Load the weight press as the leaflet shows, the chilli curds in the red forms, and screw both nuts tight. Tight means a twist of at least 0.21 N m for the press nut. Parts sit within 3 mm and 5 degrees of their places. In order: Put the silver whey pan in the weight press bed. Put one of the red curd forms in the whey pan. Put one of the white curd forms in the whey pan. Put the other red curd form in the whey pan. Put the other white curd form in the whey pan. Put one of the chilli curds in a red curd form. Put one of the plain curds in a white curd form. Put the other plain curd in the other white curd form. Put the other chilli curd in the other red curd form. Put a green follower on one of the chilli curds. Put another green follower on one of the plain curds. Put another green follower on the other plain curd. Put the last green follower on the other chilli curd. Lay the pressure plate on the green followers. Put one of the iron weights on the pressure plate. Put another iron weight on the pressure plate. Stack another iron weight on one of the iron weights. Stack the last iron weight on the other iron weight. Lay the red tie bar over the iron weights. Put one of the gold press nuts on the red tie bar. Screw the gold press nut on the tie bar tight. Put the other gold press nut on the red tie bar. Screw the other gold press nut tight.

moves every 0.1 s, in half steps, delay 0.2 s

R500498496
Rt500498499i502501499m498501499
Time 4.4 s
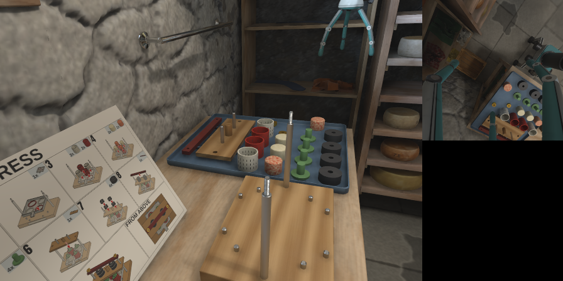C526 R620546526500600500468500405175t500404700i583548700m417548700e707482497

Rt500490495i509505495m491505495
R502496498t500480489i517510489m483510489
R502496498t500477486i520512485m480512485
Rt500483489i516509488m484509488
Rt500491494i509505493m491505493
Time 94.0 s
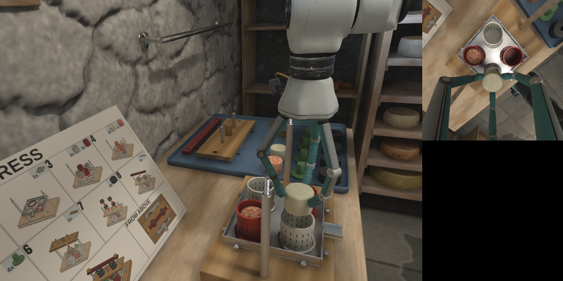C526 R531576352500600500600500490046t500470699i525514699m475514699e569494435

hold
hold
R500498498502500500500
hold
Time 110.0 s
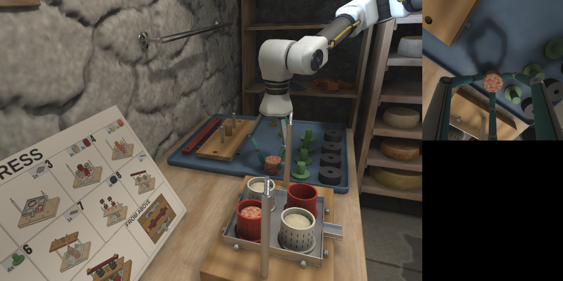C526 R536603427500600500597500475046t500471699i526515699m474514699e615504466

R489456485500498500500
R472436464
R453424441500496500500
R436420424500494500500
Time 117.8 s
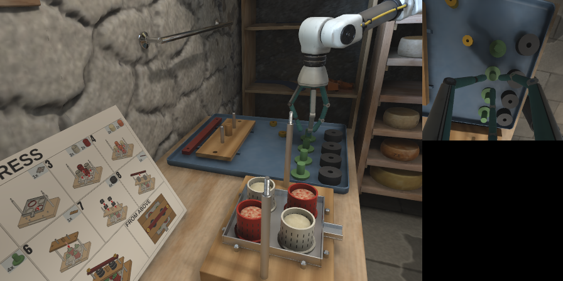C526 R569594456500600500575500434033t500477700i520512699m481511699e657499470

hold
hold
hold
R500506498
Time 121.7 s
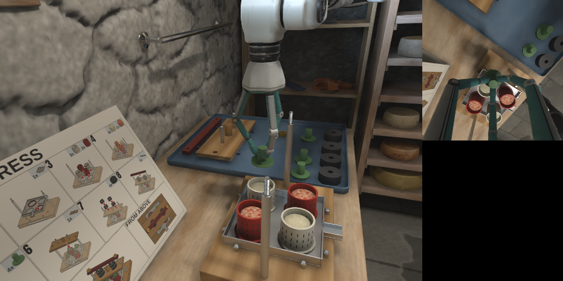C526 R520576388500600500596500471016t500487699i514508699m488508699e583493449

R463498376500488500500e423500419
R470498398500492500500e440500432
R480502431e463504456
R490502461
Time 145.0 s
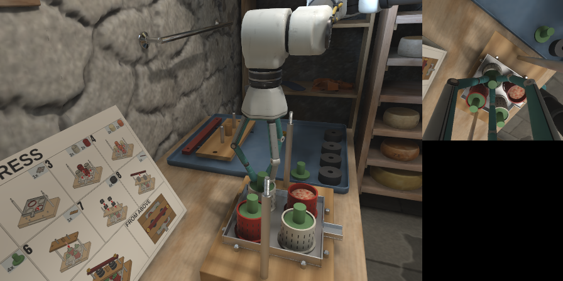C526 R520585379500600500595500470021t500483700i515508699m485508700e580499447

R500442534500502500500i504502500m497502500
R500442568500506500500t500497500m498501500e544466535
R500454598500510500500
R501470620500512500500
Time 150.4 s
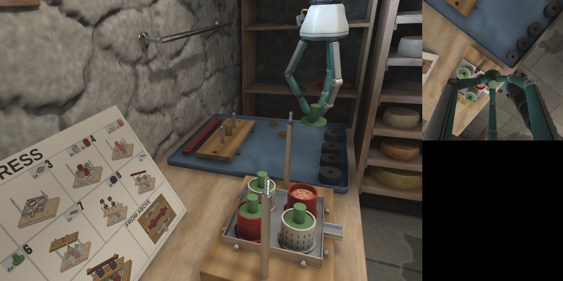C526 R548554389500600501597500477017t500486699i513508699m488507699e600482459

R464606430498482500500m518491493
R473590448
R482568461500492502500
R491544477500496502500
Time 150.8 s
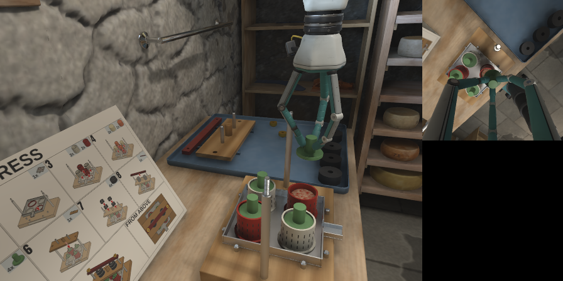C526 R541568375501600500599499488016t500486699i514508699m488507699e587490452

R497526488
R498516494
R500510498
hold
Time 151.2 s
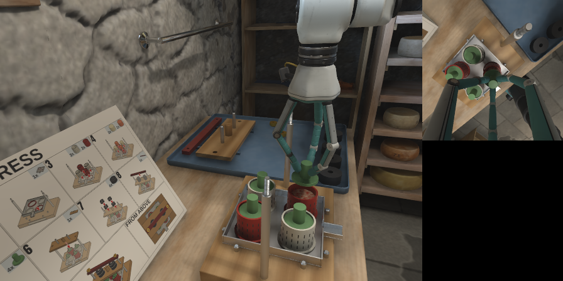C526 R539576372500600500600500490016t500486698i514508699m488507699e584494450

hold
hold
hold
R500500498
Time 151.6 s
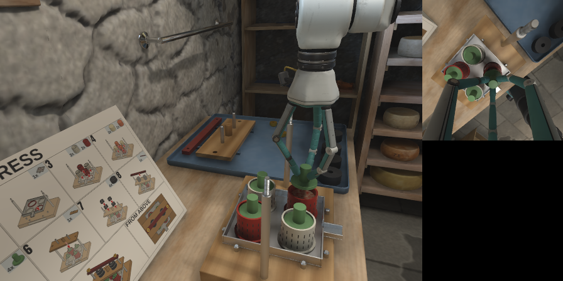C526 R539577372500600500600500490016t500486698i514508699m488507699e584494450

R500506498500500498500
R500514498
R500522496
R500526496
R502528496
R502528498
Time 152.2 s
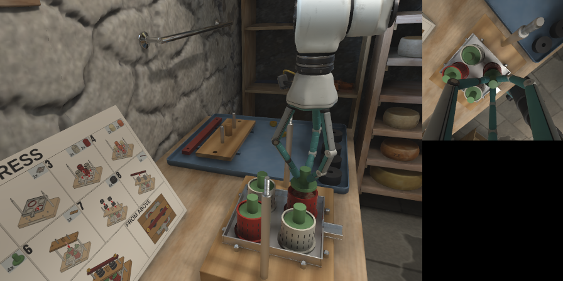C526 R539580372501600500599499490016t500486698i514508699m488507699e584496450

R502526498
R498516496t500511497i482490493m518490492
R496508494
hold
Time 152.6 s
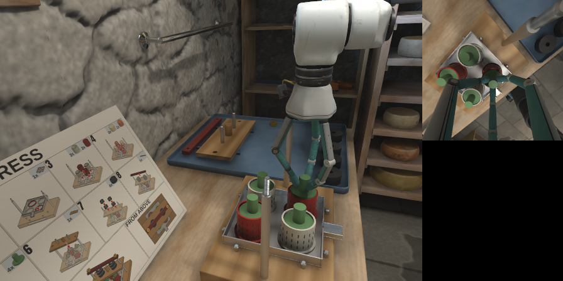C526 R539584372501600500599499490016t500486699i514508699m488507699e584499450

hold
hold
hold
Rt500506498i491495497m509495497
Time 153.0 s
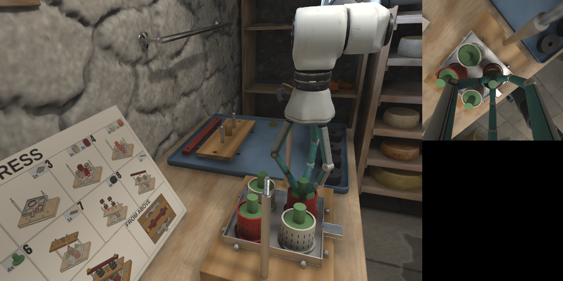C526 R539585371501600500600499490017t500485699i514508699m488507699e583499449

R500496498t500499500i500500501m500500501
R500494498i501500500m499500500
R500490498t500498500i501501500m499501500
R502478498t500498500i501501499m499501499
R498462500t500497500i502501500m498501500e504474502
R477442511500508500500t500496500i504502500m495503500e504462502
R450430525500516500500i502502500m496502500
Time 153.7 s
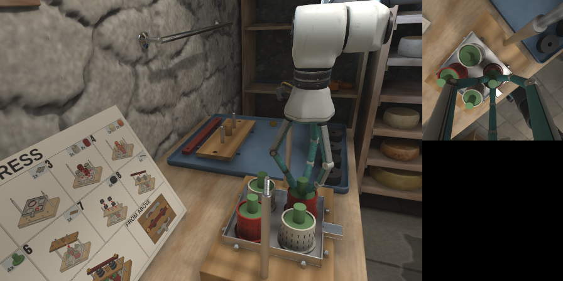C526 R539583371501600500600499490022t500483699i516509699m486509699e584498450

R422426539500526500500t500494500i504503500m494503500
R405428554500534500500i503502500
R405440575500538500500
R414454595502542500500
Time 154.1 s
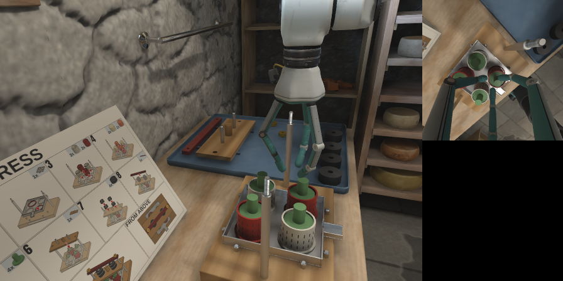C526 R530573376501600500598499481034t500477699i520512699m480512699e583491449

R433474614502546500500e527488520
R446488627502548502500e538496528
R460502634502550502500e542502531
R470510636502550502500e546510533
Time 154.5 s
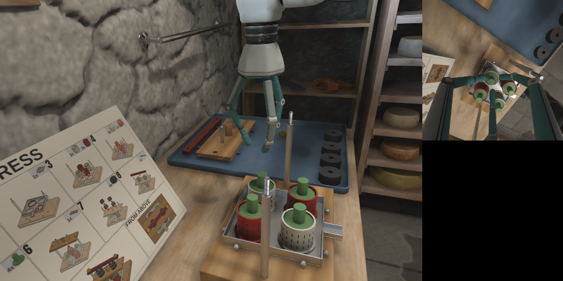C526 R517567391501600500591499459037t500475699i522512700m478512699e586489451

R478516635502550502500e546510531
R484518633502550500500
R488520634502550500500
R492524634502550500500
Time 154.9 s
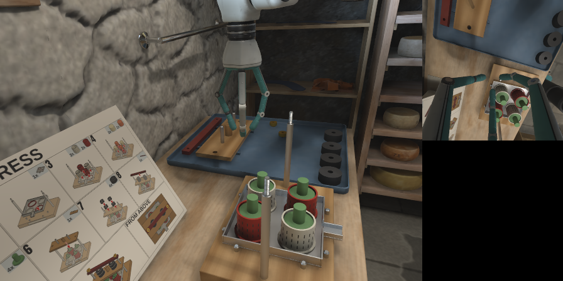C526 R511568413501600500576499435037t500475699i522512700m478512699e593490456

R492528636502550502500
R494528636502550502500e527514516
R496528636502548502500
R496528638502546500500
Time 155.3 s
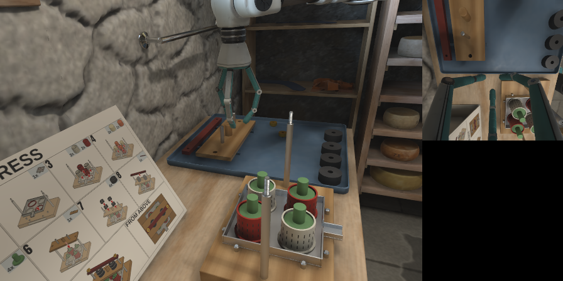C526 R509573435501600500556499417037t500475699i522512700m478512699e598493459

R496530638500544500500
R496530638502544500500
R496532634502540500500
R497530626502536502500e479518491
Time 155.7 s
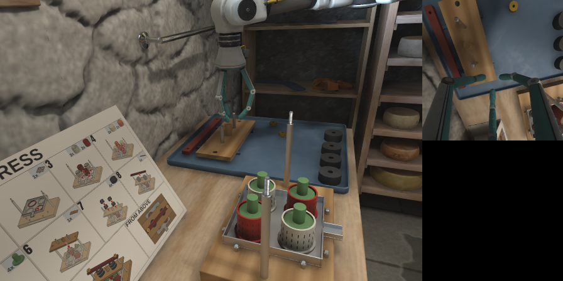C526 R508578457501600499533499406037t500475699i522512700m478512699e600495460

R496528604502524502500e477516487
R497524580502514502500e479512487
R499518546
R503512522
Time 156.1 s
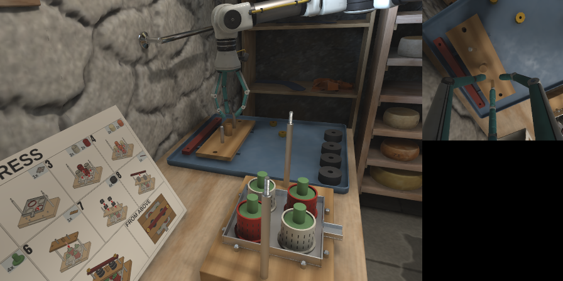C526 R507583477500600499515499401037t500475699i522512700m478512699e597498459

hold
hold
R502498496
hold
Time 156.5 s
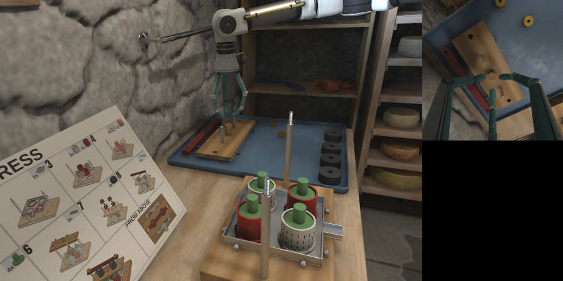C526 R507585482500600500513500401037t500475699i522512700m478512699e596498458

hold
hold
R500510498
R500524498
R500546498
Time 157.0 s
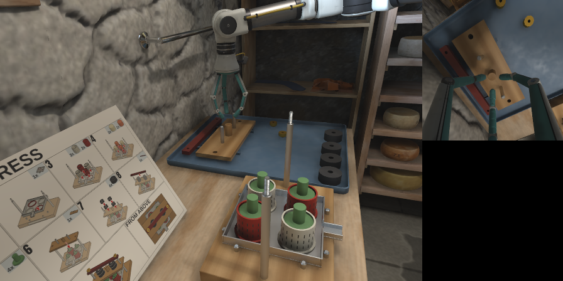C526 R507586481500600500513500401037t500475699i522512700m478512699e596499458

R500558498
R502556498
R502546496t500502500i498499500m502499500
R502528496t500504500i496498500m504498500
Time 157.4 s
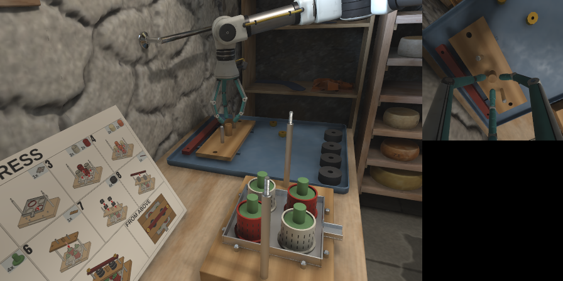C526 R507593482500600500513500401037t500475699i522512700m478512699e595503457

R500514496i496498500
Rt500504500i496498500m504498500
Rt500504500i496497500m504498500
Rt500504500i496497500m504497500
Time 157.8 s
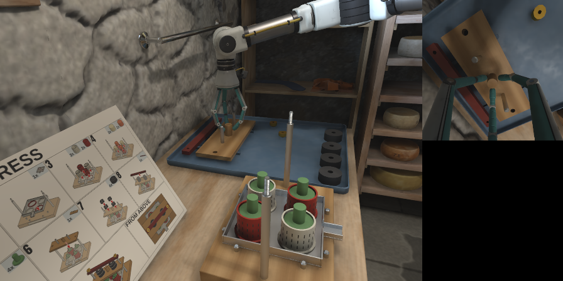C526 R507598482500600500513500401029t500479699i518510699m482511699e594505456

Rt500499500i500499500m504497500
R502498496m504497500
Rt500506498i492495497m507496497
R504490496t500519494i476487490m521488490
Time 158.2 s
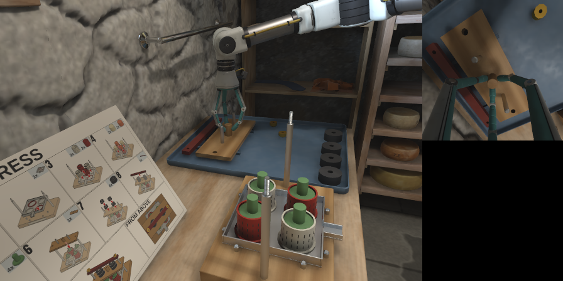C526 R507598481500600500513500401024t500479699i517509700m487507700e594505456

R504472494t500526491i468482485m529484485
R505450476t500524491
R505428444t500526490i466479483m532481484e517466515
R507412410t500529489i463476480m536479481e525456518
R511408388t500532487i459474477m539477478
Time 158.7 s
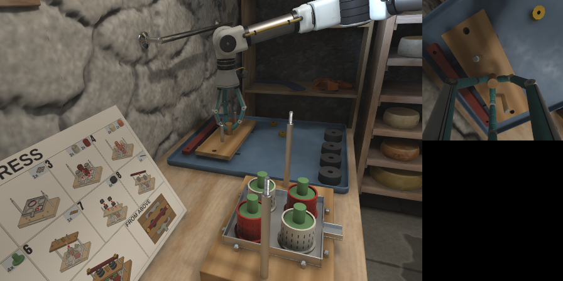C526 R507595480500600500513500401019t500483698i514510699m488507699e596502458

R511406376
R514410373
R512410370m539478478
R514412373e496462498
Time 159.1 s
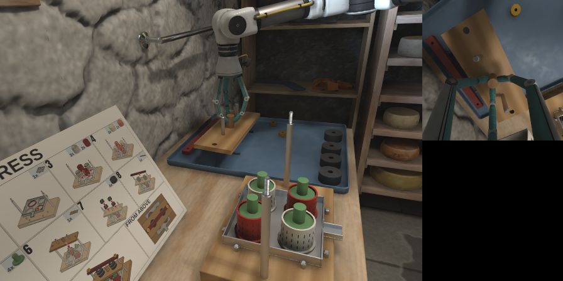C526 R508582463500600500513501401019t500483698i514509699m489507698e601496461

R514412373
R512412370
R514414371
R514416371498498498500
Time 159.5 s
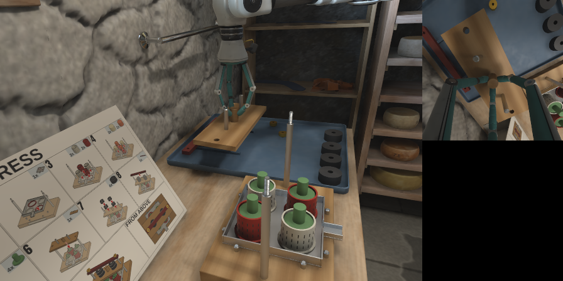C526 R510568444499600501513501401019t500483698i514509699m489507698e601489460

R514416371i459473477e471464480
R516416369e467456476
R516418369500498500500
R518420367
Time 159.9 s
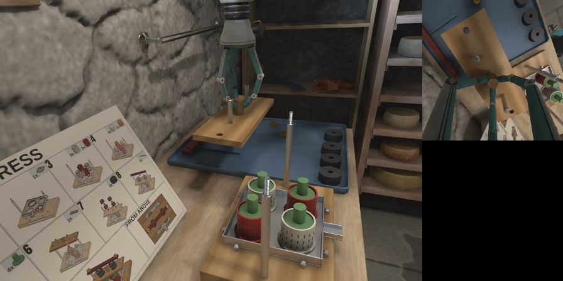C526 R512556423500600500514500401019t500483698i514509699m489507698e596484458

R520424365
R522430363
R524438363e456462459
R528448359e455462455
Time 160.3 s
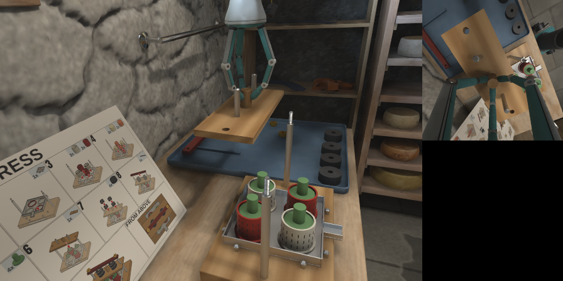C526 R514544402500600500515500401019t500483698i514509699m489507698e590477452

R536464360e457466455
R544486362e458476457
R543500378i459472476m539479478e462486462
R538510404e472494472
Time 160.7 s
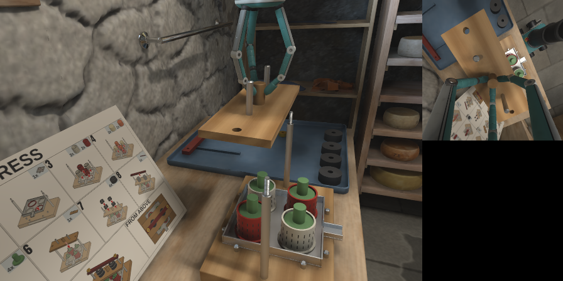C526 R519537381500600501515501401019t500483698i514509699m489507698e582471444

R528510436e481502483
R516510465e492502494
R509510484
R504508494
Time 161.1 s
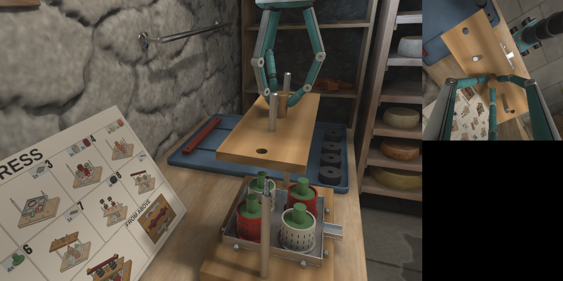C526 R525539366500600500515500401019t500483698i515509699m489507698e578470440

hold
hold
hold
hold
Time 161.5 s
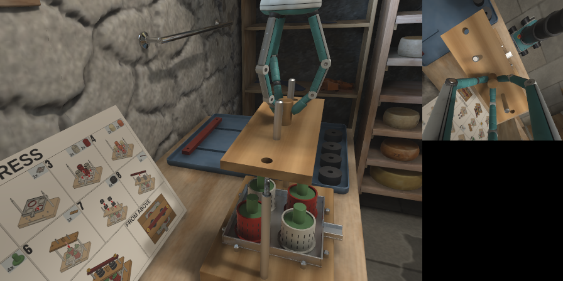C526 R525541365500600500515500401019t500483698i515509699m489507698e578471440

R500498496498498498500
R498504496498496498500
R498512496
R498520496500496498500
R500526496
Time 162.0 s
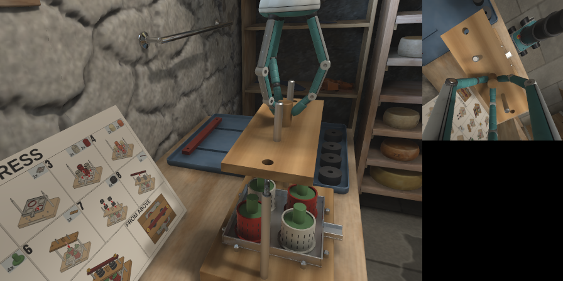C526 R525542365501600499516499401019t500483698i515509699m489507698e577472440

R502528496
R502528498
R502524498
R502514498
